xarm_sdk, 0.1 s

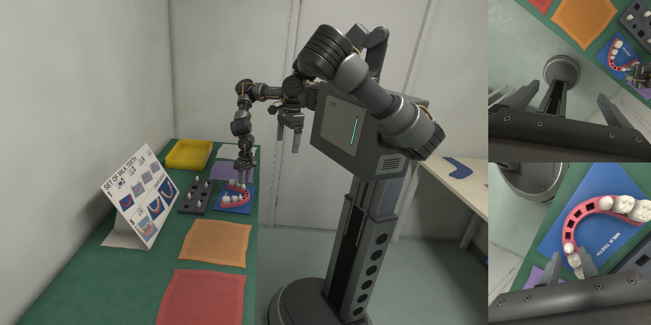R 346 -378 884, 0 0 -100, 93 38 0, 34. L 313 -47 1212, 0 0 -100, 0 -100 0, 110. Base. Camera 804 818 1588, -32 -85 -43, -94 33 6
right.set_servo_cartesian([345.7, -377.6, 884.0, 179.8, 0.1, 112.0])
right.set_gripper_position(266)
left.set_servo_cartesian([313.0, -47.0, 1212.3, -179.9, 0.0, 0.0])
left.set_gripper_position(850)
base.move(0.0, 0.0, 0.0)

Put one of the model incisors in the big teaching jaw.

right.set_servo_cartesian([356.4, -385.4, 898.6, 179.8, 0.1, 109.2])
left.set_servo_cartesian([313.2, -46.8, 1212.6, -180.0, 0.0, 0.0])
